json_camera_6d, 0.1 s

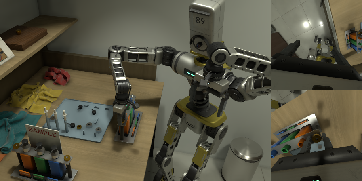R -72 156 1267, -4 83 55, -37 50 -78, 37. L 257 54 903, -4 83 55, -67 -43 61, 110. Base. Camera 977, 4 -83 -55
{"right": {"position": [-0.072, 0.156, 1.267], "rotation": [0.927, 0.236, -0.293, -0.374, 0.502, -0.780], "gripper": 0.037}, "left": {"position": [0.257, 0.054, 0.903], "rotation": [-0.744, 0.345, -0.572, -0.667, -0.431, 0.608], "gripper": 0.110}, "base": [0.000, 0.000, 0.000]}

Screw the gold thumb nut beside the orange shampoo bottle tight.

{"right": {"position": [-0.071, 0.155, 1.267], "rotation": [0.999, 0.051, -0.008, -0.035, 0.551, -0.834], "gripper": 0.037}, "left": {"position": [0.257, 0.054, 0.903], "rotation": [-0.744, 0.345, -0.572, -0.667, -0.431, 0.607], "gripper": 0.110}, "base": [0.000, 0.000, 0.000]}
